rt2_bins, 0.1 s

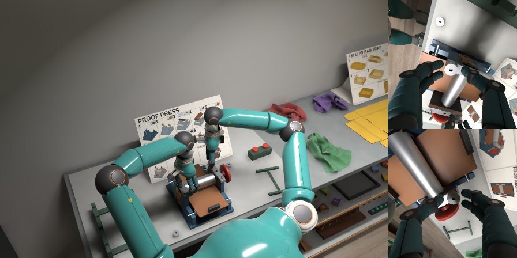R 472 -186 164, 1 0 -100, 85 -52 1, 33, tips 0 -26 146, 12 25 147, -12 25 146. L 405 -18 163, 0 0 -100, 97 23 0, 33, tips 0 26 145, 12 -24 146, -12 -25 146. Base. Camera -372 443 1177, 65 -42 -63, -54 -84 0

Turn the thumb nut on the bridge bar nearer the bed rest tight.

0 128 128 128 128 129 174 187 128 128 128 128 128 128 128 128 128 128 128 128 128 128 174 187 128 128 128 128 128 128 128 128 128 128 128 128
